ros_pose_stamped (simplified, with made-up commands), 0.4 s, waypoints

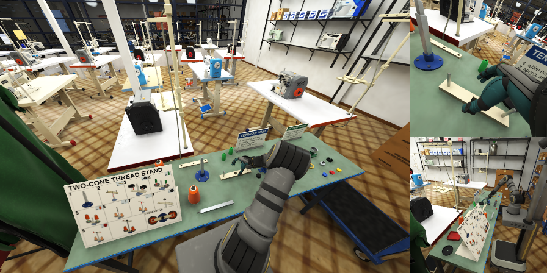R 427 -231 78, 3 42 -91, 100 -8 0, 65, tips 13 1 104, 18 78 105, 4 78 105. Base. Camera 19 127 763, 71 -27 -64, -36 -93 0
pose: {position: {x: 0.4266, y: -0.2312, z: 0.0784}, orientation: {x: -0.716, y: -0.663, z: -0.158, w: 0.149}}
gripper: {position: 0.0650}
thumb: {thumb_x: 0.0126, thumb_y: 0.0008, thumb_z: 0.1044}
index: {index_x: 0.0178, index_y: 0.0784, index_z: 0.1055}
middle: {middle_x: 0.0035, middle_y: 0.0784, middle_z: 0.1054}
base: {forward: 0.0000, left: 0.0000, turn_left: 0.000}

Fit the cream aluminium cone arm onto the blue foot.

pose: {position: {x: 0.4353, y: -0.2474, z: 0.0784}, orientation: {x: -0.715, y: -0.666, z: -0.157, w: 0.144}}
gripper: {position: 0.0657}
thumb: {thumb_x: 0.0127, thumb_y: 0.0003, thumb_z: 0.1044}
index: {index_x: 0.0177, index_y: 0.0786, index_z: 0.1056}
middle: {middle_x: 0.0035, middle_y: 0.0786, middle_z: 0.1054}
base: {forward: -0.0001, left: 0.0001, turn_left: 0.000}
